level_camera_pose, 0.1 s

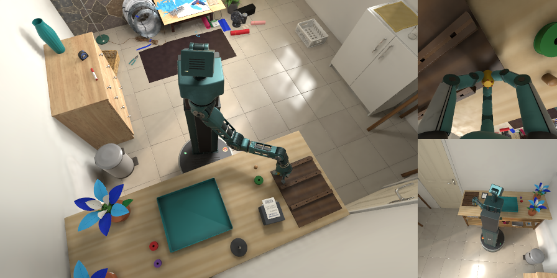R 447 1439 391, 0 100 0, -76 0 65, 17, tips 0 -16 151, 15 9 151, -15 9 151. Base. Camera 1478, -1 92 40, 100 1 0
R612860348500600500424500565017t500500500i500500500m500500500 B500500500

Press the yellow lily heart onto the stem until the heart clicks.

R612856348500600500424500565003t500522487i473484480m528484479
